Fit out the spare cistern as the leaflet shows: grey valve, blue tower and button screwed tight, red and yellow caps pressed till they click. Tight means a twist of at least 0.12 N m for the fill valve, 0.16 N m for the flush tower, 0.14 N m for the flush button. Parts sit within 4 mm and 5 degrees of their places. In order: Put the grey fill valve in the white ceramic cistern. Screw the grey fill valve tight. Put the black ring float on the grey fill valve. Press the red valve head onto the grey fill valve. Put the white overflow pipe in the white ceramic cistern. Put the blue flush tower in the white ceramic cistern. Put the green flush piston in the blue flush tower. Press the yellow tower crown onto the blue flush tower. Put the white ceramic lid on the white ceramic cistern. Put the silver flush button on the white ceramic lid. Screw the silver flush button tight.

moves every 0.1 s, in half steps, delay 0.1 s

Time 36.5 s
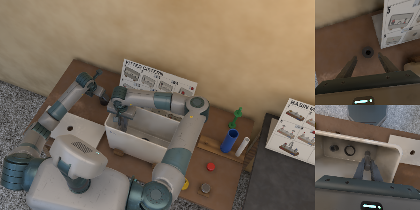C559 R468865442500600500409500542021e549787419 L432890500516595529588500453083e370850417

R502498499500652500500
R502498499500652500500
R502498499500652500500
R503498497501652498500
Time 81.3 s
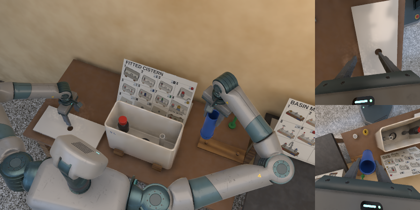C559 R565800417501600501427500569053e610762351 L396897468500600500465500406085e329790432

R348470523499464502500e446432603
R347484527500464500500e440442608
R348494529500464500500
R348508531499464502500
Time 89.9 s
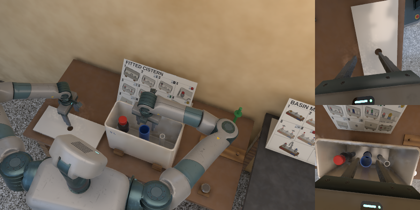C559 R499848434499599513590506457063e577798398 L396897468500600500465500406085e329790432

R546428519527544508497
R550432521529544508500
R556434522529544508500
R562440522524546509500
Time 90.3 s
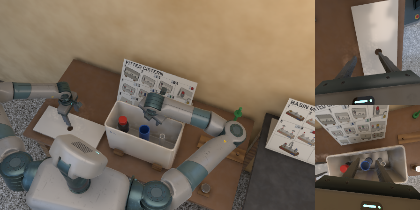C559 R506837437500596528577518439060e583793394 L396897468500600500465500406085e329790432

R569442522520548510500
R577446522513550512500
R581450521509550513497
R587454523505550512500
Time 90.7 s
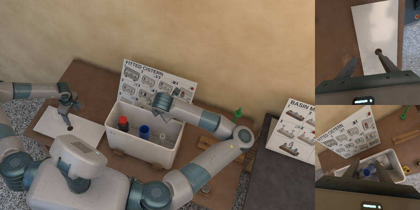C559 R516828441503593537558529424060e590790388 L396897468500600500465500406085e329790432

R591460522503552511500
R593466522503552511500e533482457
R595472523505552512497e532484455
R597478524505552512500
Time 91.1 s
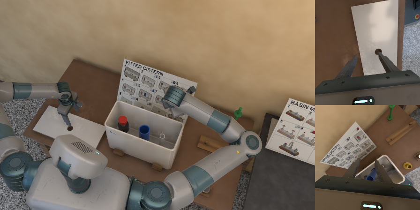C559 R530822445507592538533534412054e595787381 L396897468500600500465500406085e329790432

R597482526507552512500
R597488526507552512500
R597490526507552512497
R597494524507552512500
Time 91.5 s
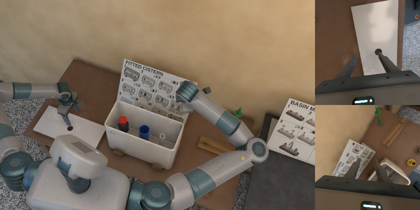C559 R545820449511592538505538407051e600786374 L396897468500600500465500406085e329790432

R597496524507552512500
R597498524509552511500
R597498524509552511500
R597498524509550511500
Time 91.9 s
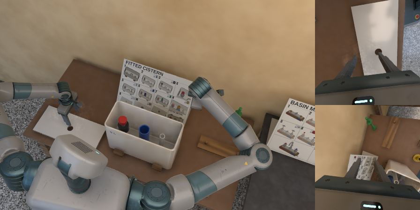C559 R560820454515592537476540411051e603786368 L396897468500600500465500406085e329790432

R597498526511550513496
R597500526511550513500e510498478
R597504526511550513500
R597506526511550512500
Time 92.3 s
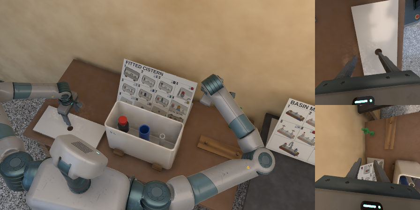C559 R575820458518591537451541423047e604787364 L396897468500600500465500406085e329790432

R597508524511552512500
R595512523513552514500
R595514523513550514500
R590520521508550515500
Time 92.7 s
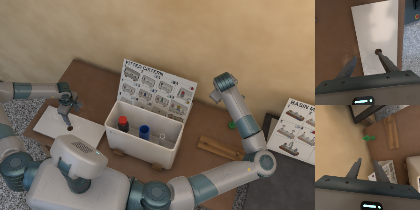C559 R590822462522590537429541443047e605787362 L396897468500600500465500406085e329790432

R584524518501548519500
R579530516496546522500
R575532515491546524500
R569538513489544524500
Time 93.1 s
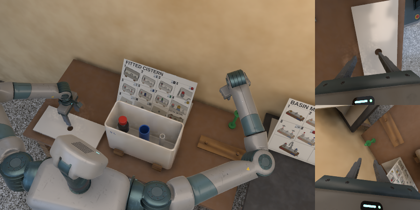C559 R604826466521593532413532463047e605788363 L396897468500600500465500406085e329790432

R565542512487546523500
R562548509485546523500
R556552508485546523500
R550558506484546520500
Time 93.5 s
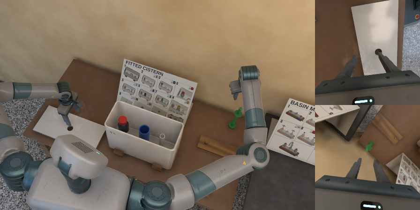C559 R614833468514597520403518484047e601789371 L396897468500600500465500406085e329790432

R542562506484544520500
R530566502482544518500e442516585
R519570499482544518500e433526589
R507566496484538514500e433528581
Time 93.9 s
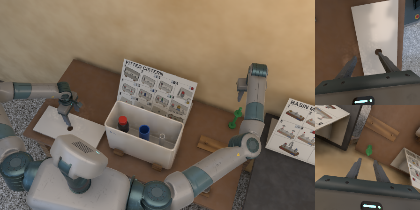C559 R621842469506599509400505507047e595790381 L396897468500600500465500406085e329790432

R498558493487532511500e443524567
R494538492490520505500
R493520494
hold
